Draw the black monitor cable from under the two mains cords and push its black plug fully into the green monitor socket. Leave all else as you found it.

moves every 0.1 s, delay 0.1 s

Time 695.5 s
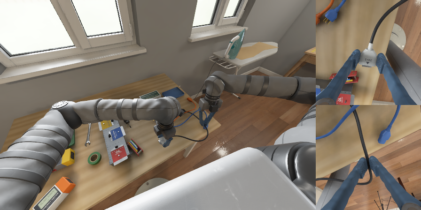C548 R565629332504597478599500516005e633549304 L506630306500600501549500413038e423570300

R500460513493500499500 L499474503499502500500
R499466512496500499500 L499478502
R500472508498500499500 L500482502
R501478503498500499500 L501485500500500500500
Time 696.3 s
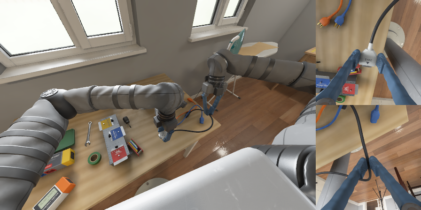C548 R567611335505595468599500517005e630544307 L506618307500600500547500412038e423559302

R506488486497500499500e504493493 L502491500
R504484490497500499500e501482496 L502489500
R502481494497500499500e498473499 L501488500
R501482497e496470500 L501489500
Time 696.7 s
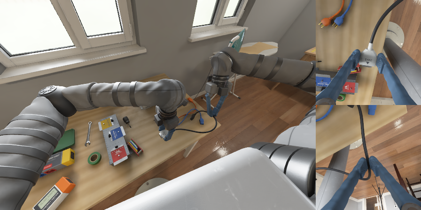C548 R568607330506593465599500517005e632542304 L507615307500600500547500412038e424556302

R501485498498500499500e496475500 L500491500
Re497484500
hold
hold
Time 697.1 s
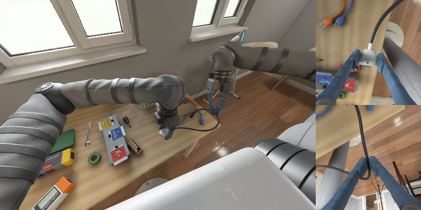C548 R569602329506593463599500517005e631534304 L507612307500600500547500412038e424554303

hold
hold
hold
hold
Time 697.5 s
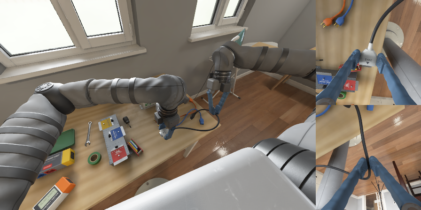C548 R569602329507593463599500517005e631533304 L507612307500600500547500412038e424554303

hold
hold
hold
hold
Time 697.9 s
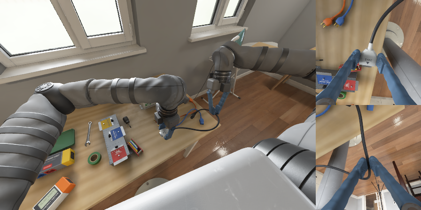C548 R569602329507593463599500517005e631533304 L507612307500600500547500412038e424554303

hold
hold
hold
hold
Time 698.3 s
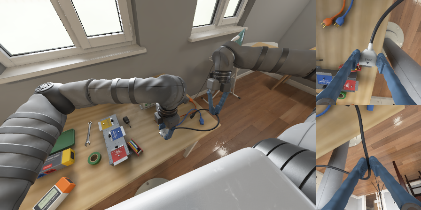C548 R569602329507593463599500517005e631533304 L507612307500600500547500412038e424554303

hold
hold
hold
hold
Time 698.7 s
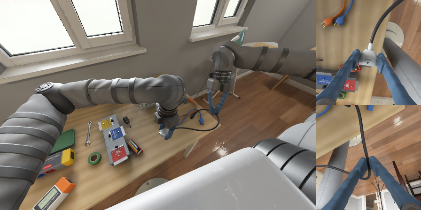C548 R569602329507593463599500517005e631533304 L507612307500600500547500412038e424554303

hold
hold
hold
hold
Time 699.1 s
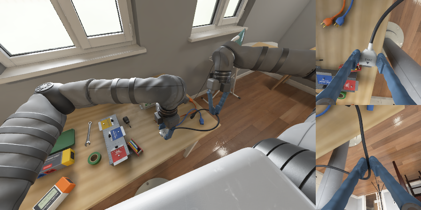C548 R569602329507593463599500517005e631533304 L507612307500600500547500412038e424554303

hold
R496494500502501501500 L498497500500501500500
R492488500505503501500e503506497 L495495500500502500500
R485481500508505501500e503507497 L490491501500504500500
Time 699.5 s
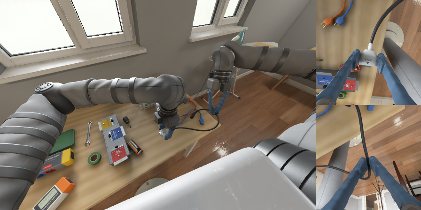C548 R568601329506593464599500516005e631534304 L507612307500600500547500412038e424553303

R479479501510506501500e500504501 L485490502500506500500
R469479504511507501500e494497508 L478490504500509500500
R461482507510507501500e487489516 L471492507500511500500
R453489511509506501500e479481525 L465496509500513500500
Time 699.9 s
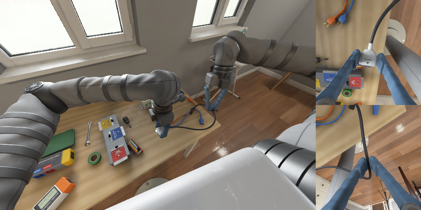C548 R560594330503597475600499509005e631535304 L501609308500600500540500408038e420552302

R448495514508506501500 L461500512500514500500
R445500515508505501500 L458503513500514500500e465517486
R444502516508505501500 L457504514500515500500e465519485
R444502516507505502500 L457503514500515500500e466518483
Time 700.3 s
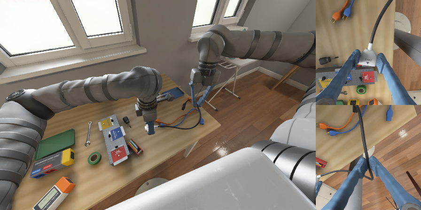C548 R543593334502599484600498503005e621527314 L488608312500600500524500403038e408556298

R444502516507505502500 L457503514500515500500e468516483
R444502516507505501500 L457503514500515501500e469515482
R444503516507505501500 L457504514500515501500
R447504515507505501500 L459506514500515500500
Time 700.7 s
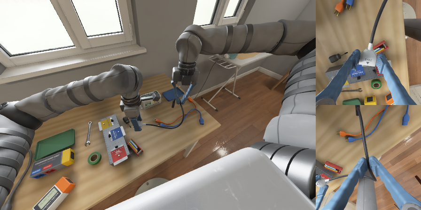C548 R524593339501600492600499497005e606521325 L473610316500600500506500400038e397562292

R453507513507505501500 L464507514500514500500
R465513508506504501500 L473511513500512500500
R478519504 L483514512501511500500
R493526499503501501500 L493519511501510500500
